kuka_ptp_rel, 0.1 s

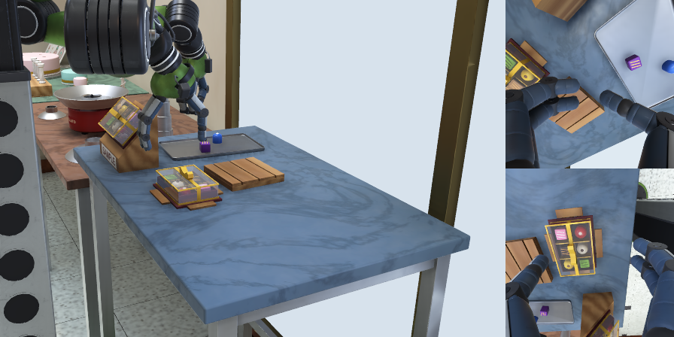R joints -67 -38 130 -37 -76 -109, 207 -90 143, 0 1 -100, -100 0 0, 104, tips 0 -61 145, 12 60 146, -12 60 147. L joints -36 -19 117 -39 -90 -102, 342 118 133, 0 0 -100, 71 70 0, 22, tips 0 20 129, 12 -19 130, -12 -19 131. Torso joints 831. Base. Camera -205 -1165 490, 46 82 -34, 88 -48 2

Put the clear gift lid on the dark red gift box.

R: GRIP(104.7)
L: GRIP(22.6)
